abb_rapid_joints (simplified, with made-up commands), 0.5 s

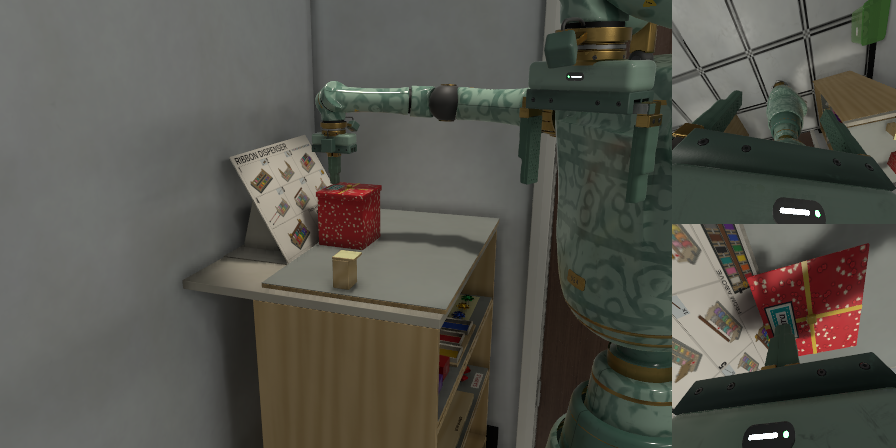R joints 99 60 -88 50 126 -113 149, 528 -580 182, 1 1 -100, -84 54 0, 0. L joints 143 72 -104 110 -126 147 -168, 379 379 368, 1 0 -100, 50 -86 0, 110. Torso joints 315. Base. Camera 700 948 502, -11 -95 -28, -99 12 -3
T_ROB_R: MoveAbsJ [98.8,60.5,-87.7,49.6,125.8,-112.8,149.0], v10, fine, tool0;
T_ROB_R: g_MoveTo 0.0;
T_ROB_L: MoveAbsJ [143.1,72.1,-104.1,110.1,-125.9,146.6,-168.0], v10, fine, tool0;
T_ROB_L: g_MoveTo 110.0;
Set_torso [315.1];
Set_base [0.0,0.0,0.0];

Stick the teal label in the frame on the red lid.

T_ROB_R: MoveAbsJ [96.3,60.3,-87.3,48.3,124.5,-109.8,146.3], v40, fine, tool0;
T_ROB_L: MoveAbsJ [143.0,71.8,-104.1,110.0,-125.8,146.5,-167.8], v10, fine, tool0;
Set_base [0.0,-0.1,0.0];
